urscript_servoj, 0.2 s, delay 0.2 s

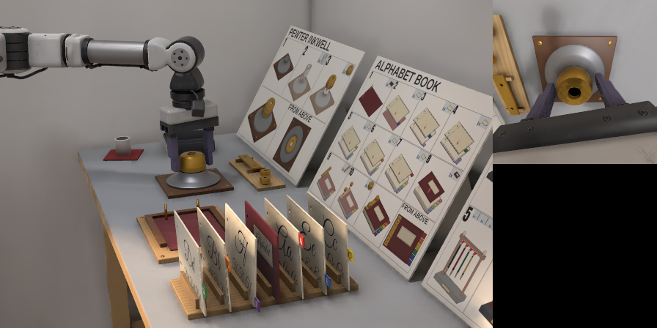R joints -46 84 92 91 96 88 47, 794 3 49, 1 0 -100, -100 4 -1, 66. Torso joints 642. Base. Camera 32 -1422 556, 51 81 -30, 84 -54 -3
servoj([-0.8036, 1.4732, 1.6024, 1.5900, 1.6732, 1.5373, 0.8174])
rq_move(102)
set_torso([0.642])
set_base([0.000, 0.000, 0.0000])

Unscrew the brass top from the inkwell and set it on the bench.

servoj([-0.7998, 1.4920, 1.6186, 1.5884, 1.6552, 1.5249, 1.7295])
set_base([0.000, 0.000, -0.0002])
